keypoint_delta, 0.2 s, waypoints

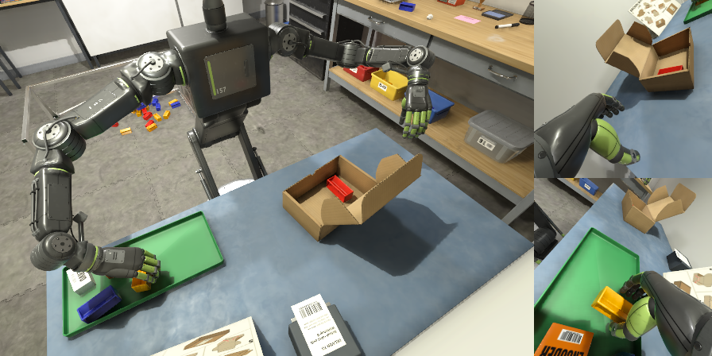R -375 718 320, 0 100 1, 97 0 23, 58, tips 15 10 124, 21 83 126, 4 83 125, -12 84 122, -27 86 109. L 439 607 757, -3 99 -17, 18 17 97, 80, tips 15 1 124, 21 -94 126, 4 -95 125, -13 -95 121, -28 -96 106. Base. Camera 760, -3 74 67, 100 4 0

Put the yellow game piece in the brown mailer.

R500511500524501507477500496t500513500i500487500m500487500r500487500l500488500 L500500501500500499500500499t500500500i500500500m500501500r500500500l500500500 B500500500
